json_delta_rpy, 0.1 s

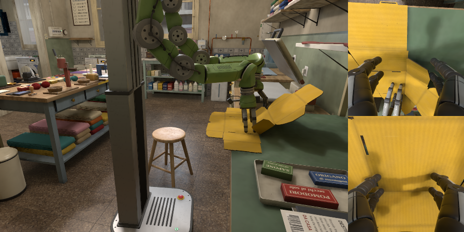R 479 -42 839, 15 -1 -99, 10 99 1, 105, tips 19 -61 146, 18 60 146, -18 60 147, -18 -61 147. L 537 163 866, -3 -34 -94, 99 -11 1, 105, tips 18 61 147, 18 -60 147, -18 -60 147, -18 62 147. Base. Camera 247 -1042 1218, -12 94 -33, 99 12 0

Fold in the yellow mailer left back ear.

{"right": {"grip": 0.85, "thumb": {"thumb_x": 0.1, "thumb_y": -0.1, "thumb_z": 1.1}, "index": {"index_x": 0.0, "index_y": 1.9, "index_z": 1.1}}, "left": {"position": {"x": -7.8, "y": 0.2, "z": 0.9}}}
